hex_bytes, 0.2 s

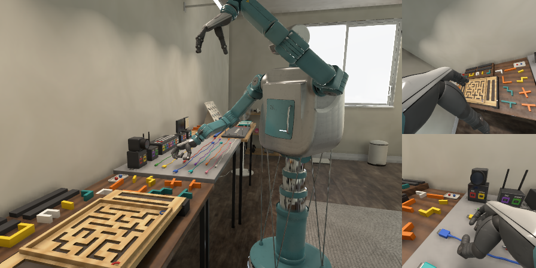R -117 390 1374, -19 78 -60, -95 0 30, 18, tips 17 24 107, 17 70 107, 6 44 74. L 44 -138 1046, 0 100 0, 90 0 43, 96, tips 15 12 123, 21 -106 124, 4 -106 125. Base. Camera 436, 0 18 98, 100 0 0

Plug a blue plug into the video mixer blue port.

81C7FE849800800800CF9800800800800800800800800800800800800800800800000800800800800800800800800800800800800
